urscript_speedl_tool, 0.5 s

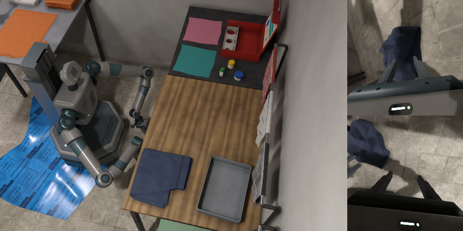R -296 2206 1045, 0 100 0, -22 0 -98, 89. L -241 2343 1312, 46 81 -36, -77 57 29, 58. Base. Camera 2436, -2 84 54, 100 2 0

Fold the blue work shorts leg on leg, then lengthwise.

speedl(in_tool([0.000, 0.000, 0.000, 0.00, 0.00, 0.00]), a=5) # right
rq_move(79) # right
speedl(in_tool([-0.002, 0.007, 0.007, 0.08, 0.17, 0.48]), a=5) # left
rq_move(153) # left
set_base([0.000, 0.000, 0.000])
